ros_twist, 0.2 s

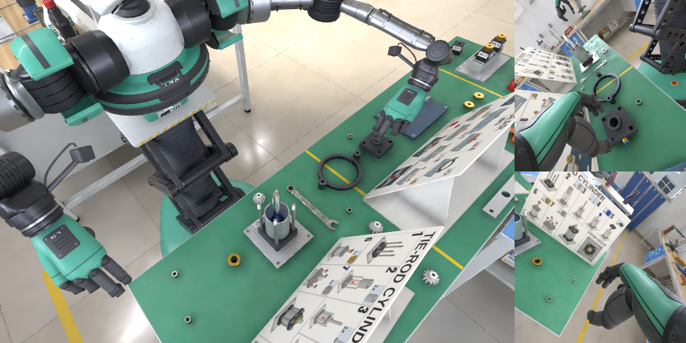R 417 -321 212, -2 0 -100, 100 9 -2, 52, tips 15 13 124, 24 80 126, 6 80 125, -10 40 66, -22 39 59. L 491 412 75, 0 -1 -100, -2 100 -1, 52, tips 15 -13 124, 24 -80 125, 6 -81 125, -10 -40 66, -21 -39 60. Base. Camera 756 -223 733, -50 34 -80, 65 76 -8

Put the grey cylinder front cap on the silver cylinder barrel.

right_twist: {linear: {x: 0.000, y: 0.000, z: 0.000}, angular: {x: 0.00, y: 0.00, z: 0.00}}
right_gripper: {position: 0.052}
right_thumb: {thumb_x: 0.000, thumb_y: 0.000, thumb_z: 0.000}
right_index: {index_x: 0.000, index_y: 0.000, index_z: 0.000}
right_middle: {middle_x: 0.000, middle_y: 0.000, middle_z: 0.000}
right_ring: {ring_x: 0.000, ring_y: 0.000, ring_z: 0.000}
right_little: {little_x: 0.000, little_y: 0.000, little_z: 0.000}
left_twist: {linear: {x: -0.001, y: 0.004, z: -0.021}, angular: {x: 0.00, y: -0.01, z: -0.02}}
left_gripper: {position: 0.052}
left_thumb: {thumb_x: 0.000, thumb_y: 0.000, thumb_z: 0.000}
left_index: {index_x: 0.000, index_y: 0.000, index_z: 0.000}
left_middle: {middle_x: 0.000, middle_y: 0.000, middle_z: 0.000}
left_ring: {ring_x: 0.000, ring_y: 0.000, ring_z: 0.000}
left_little: {little_x: 0.000, little_y: 0.000, little_z: 0.000}
cmd_vel: {linear: {x: 0.000, y: 0.000}, angular: {z: 0.00}}
